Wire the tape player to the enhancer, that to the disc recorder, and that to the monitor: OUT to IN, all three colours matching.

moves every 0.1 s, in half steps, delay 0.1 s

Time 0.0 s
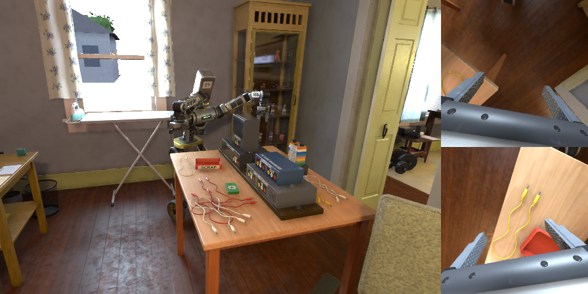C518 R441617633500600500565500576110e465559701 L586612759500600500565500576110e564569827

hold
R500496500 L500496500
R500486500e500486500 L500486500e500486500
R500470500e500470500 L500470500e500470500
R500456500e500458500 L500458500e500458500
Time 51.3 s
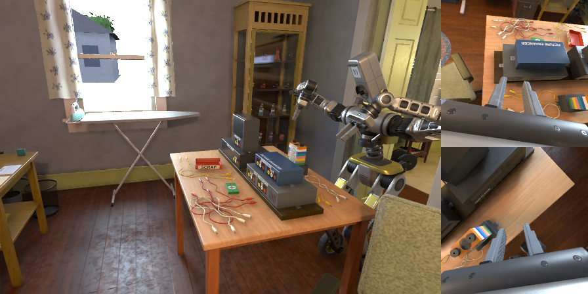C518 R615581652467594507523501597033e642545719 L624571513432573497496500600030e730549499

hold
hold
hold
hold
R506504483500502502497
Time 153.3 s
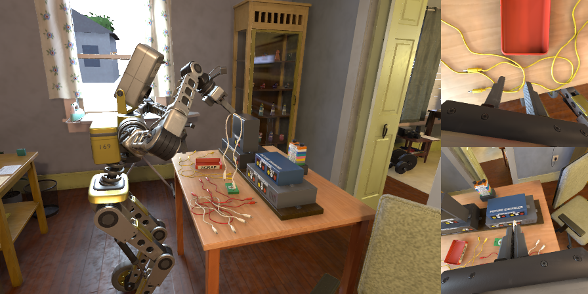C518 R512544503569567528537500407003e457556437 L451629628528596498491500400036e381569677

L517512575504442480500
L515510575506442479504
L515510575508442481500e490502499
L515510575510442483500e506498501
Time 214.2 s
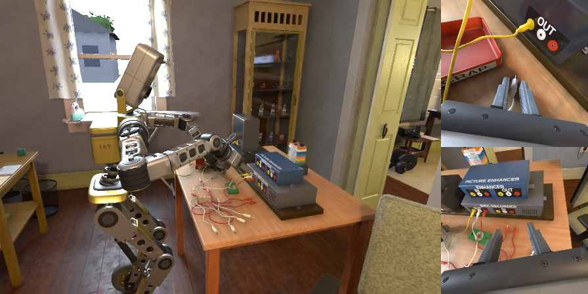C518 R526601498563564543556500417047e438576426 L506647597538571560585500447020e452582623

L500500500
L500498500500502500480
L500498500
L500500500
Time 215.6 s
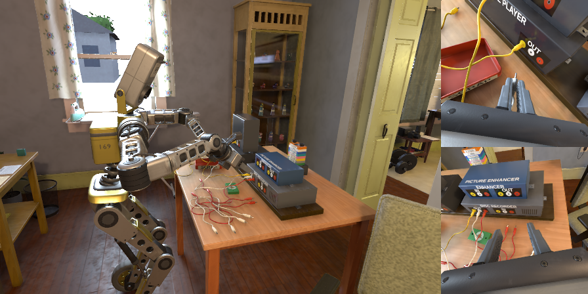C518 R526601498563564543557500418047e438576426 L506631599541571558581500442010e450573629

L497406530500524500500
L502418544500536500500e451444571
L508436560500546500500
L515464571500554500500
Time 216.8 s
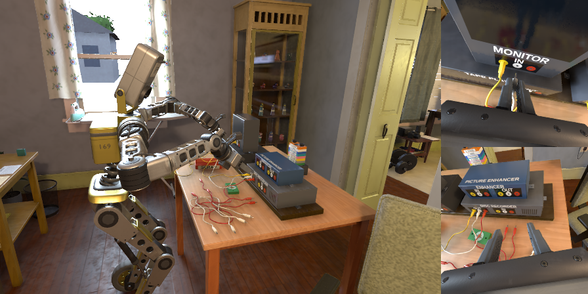C518 R526601498563564543556500417047e438576426 L518613626568571520528500404010e426565661

hold
hold
hold
L502500502500500500490
L506500503
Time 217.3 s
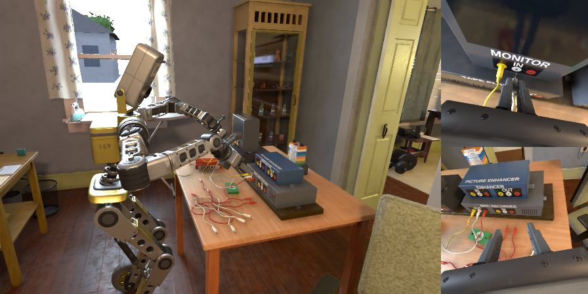C518 R526601498563564543557500418047e438575426 L520614626568570520528500404010e427565660

L510500503500500502500
L510500503
L510500503
L510500503
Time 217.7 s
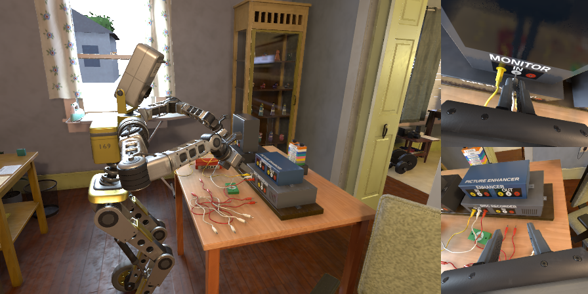C518 R526601498563564543556500417047e438575426 L522614627567571520528500404009e428565659

L512500503
L513500505
L513500505
L513500505
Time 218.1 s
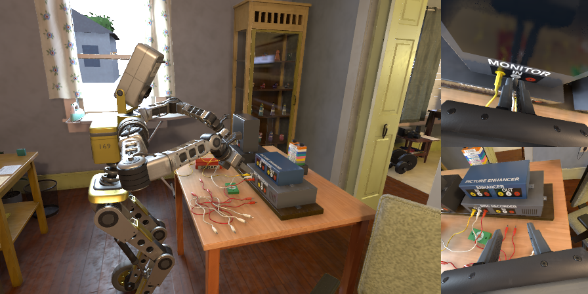C518 R526601498563564543557500417047e438575426 L524614628567571520528500404009e429565658

L517500504
L517500506
L515500505
hold
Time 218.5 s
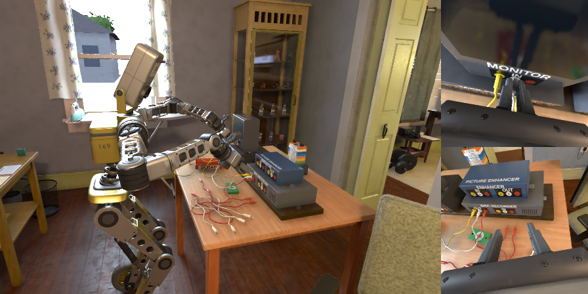C518 R526601498563564543557500418047e438575426 L525614628567572520528500404009e430565658

L513500505
L508500503
L506500501
L502500502
L500500500
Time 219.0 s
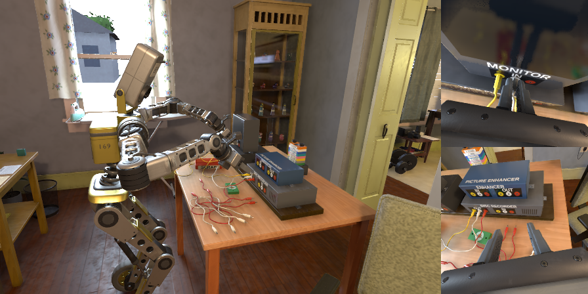C518 R526601498563564543556500417047e438575426 L525614628567572520528500404009e430565658

hold
hold
hold
L500500500500500500510
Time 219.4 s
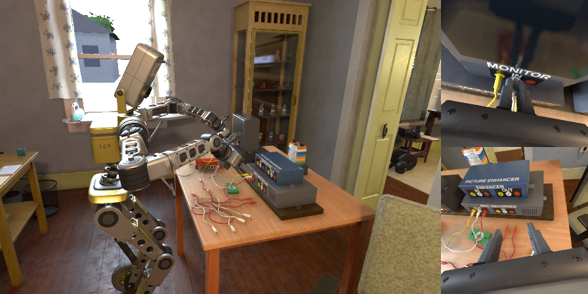C518 R526601498563564543556500417047e438575426 L525614628567571520528500404009e430565658

hold
hold
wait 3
R503512508500504500500 L488488497
R506526518498510500500 L475474494
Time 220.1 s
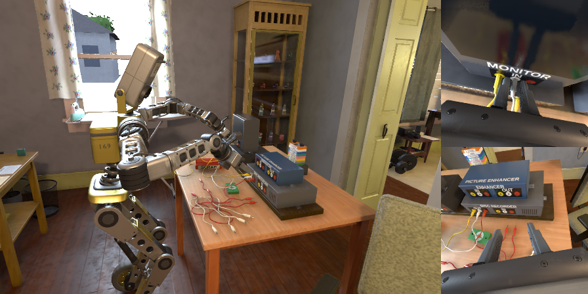C518 R526601498563564543556500417047e439575426 L525614628567571520528500404019e429565658

R509544531498516502500 L461462496
R512558541498520504500 L450458499500502500504
R515568547498522504500 L437462516500504498500
R515574549496524504500 L429472535500506498505e424488546
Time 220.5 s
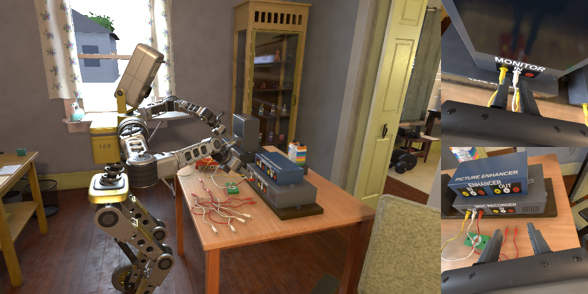C518 R528610504566566536548500412047e445574428 L517607627568571520528500404023e424562662

R513576551496526504500e585490550 L425484554502508498500e408498549
R515574551498526504500 L426494564502508498504e396508548
R515568549500524504500 L427498570500510496500e388516541
R510562543500522504500 L427496570500510496504
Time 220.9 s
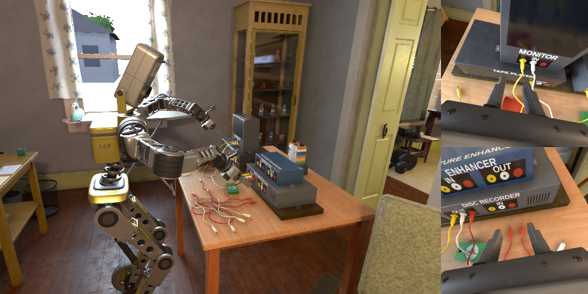C518 R531626514569569522531499405047e463572438 L502603637570569517523501403032e406561671

R507546531500518504500 L425498570502510496500
R506530520500512502500 L427498570502510496505
R503514510 L427498570500508498500
L426496568500508498503
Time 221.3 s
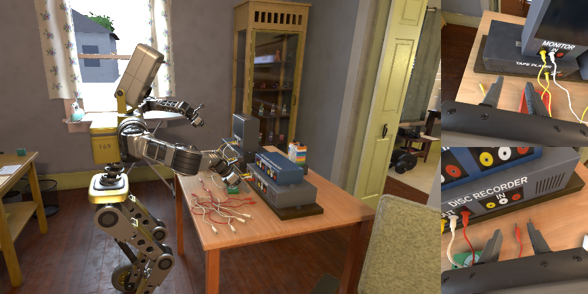C518 R533636521570570513519500402047e474575449 L486602652574567512515500401041e380567677

L430496565502510496500
L437498558502508496500
L452500545500506498500
L469498529
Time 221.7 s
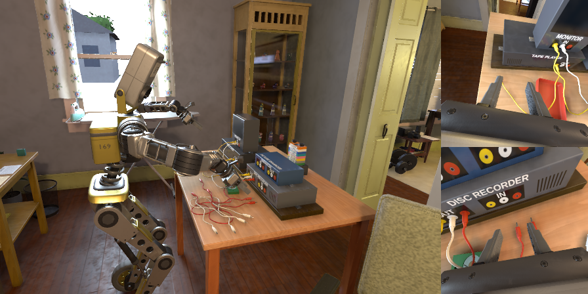C518 R533637522570570513518500402047e474575449 L471601666576565507509500400044e358574673

L485498516500502500500
L495500507500502500503
hold
hold
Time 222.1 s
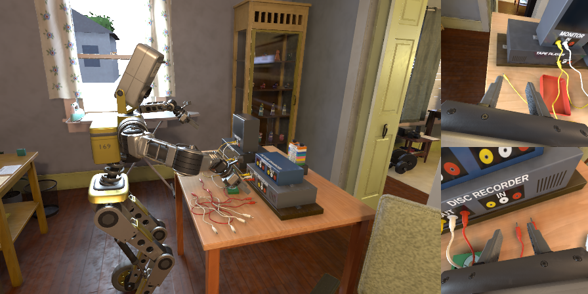C518 R533637522570570513518500402047e474575449 L466601670577564505507500400047e353575671

hold
hold
R506514499498500502473
R512528497
R512538497
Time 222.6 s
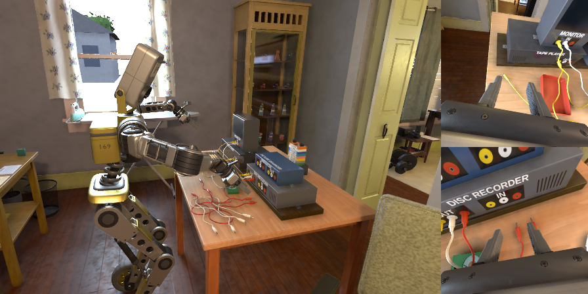C518 R533638522569571513518500402038e475575450 L466601670576564505507500400047e353575672

R508540497500498500500
R504534500e507506509
R502524500
R500510502
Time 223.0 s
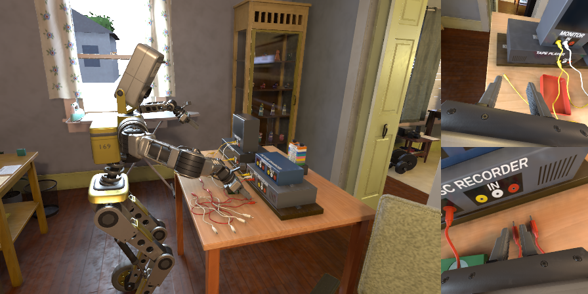C518 R535646521569571513519500402020e476578452 L466601670576564505507500400047e353575672

R500504500
hold
R500500500500500500480
hold
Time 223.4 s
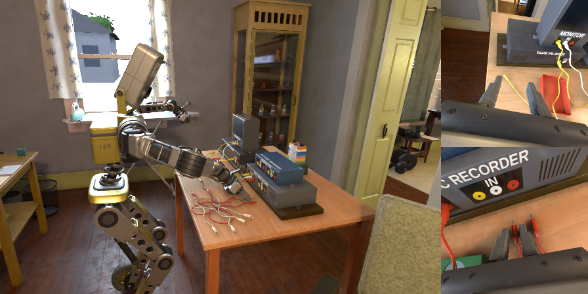C518 R535647522569571513519500402020e476578452 L466601670576564505507500400047e353576672

hold
hold
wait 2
R496484498500500500506
R496466496
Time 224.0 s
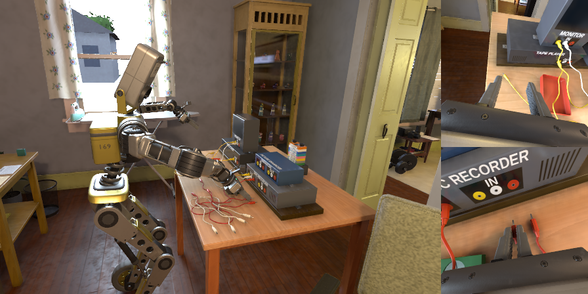C518 R535647522569571513519500402010e476578452 L466601670576564505507500400047e353576672

R503450490500494500500
R515446484500490500500
R532460483502488500500
R545482487500488500500
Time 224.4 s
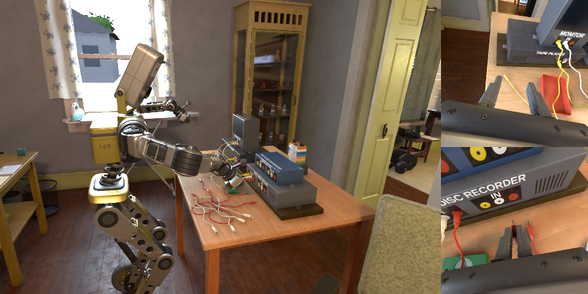C518 R537637519568571517524500403010e472574447 L466601670576564505507500400047e353576672

R542496496500492500500
R531500505
R515500505
R506500501
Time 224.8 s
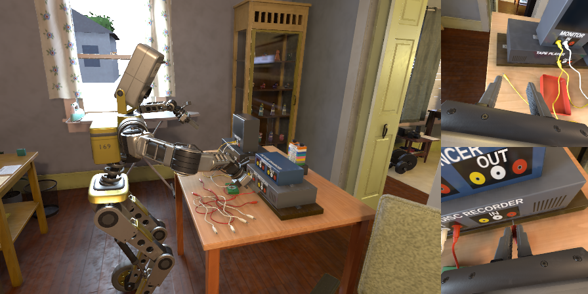C518 R544636518567571520528500404010e473573448 L466601670576564505507500400047e353576672

hold
hold
hold
hold
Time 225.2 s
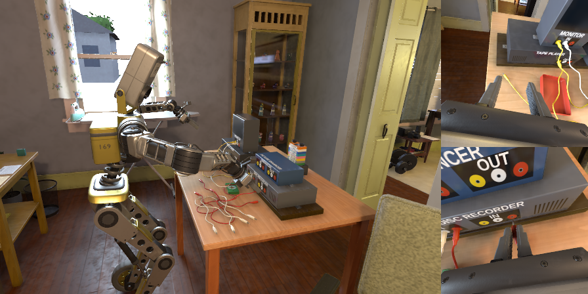C518 R545636519567571520528500404010e473573449 L466601670576564505507500400047e353576672

R500502500500500500490
R502502502500500502500
R508502503498500502500
R511500505498500502500e509488513
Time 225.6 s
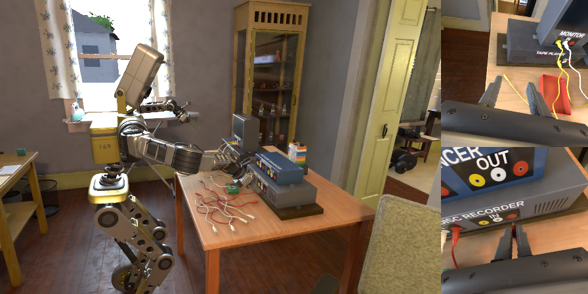C518 R545636519567572520528500404010e474573449 L466601670576564505507500400047e353576672

R510500503e507492507
R510500503e505498506
R510502503
R515500505
